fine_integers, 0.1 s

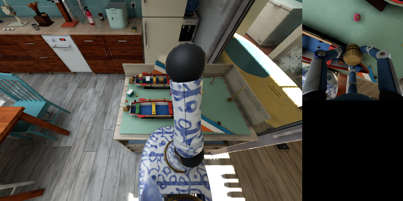R 467 -56 1001, 1 1 -100, -5 -100 -1, 42, tips 0 -28 146, 25 15 147, -26 15 146. Base. Head 0 57. Camera 10 151 1593, 55 0 -84, 0 -100 0
46727,-5635,100147,-31339,839,-129,4188,0,-2801,14632,2507,1485,14663,-2558,1504,14619,0,0,0,-25,9931

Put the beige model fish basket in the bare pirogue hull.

44040,-1920,101225,-31327,-1076,-121,2731,0,-1900,14306,1302,764,14227,-1455,852,14193,3,8,0,-27,9930
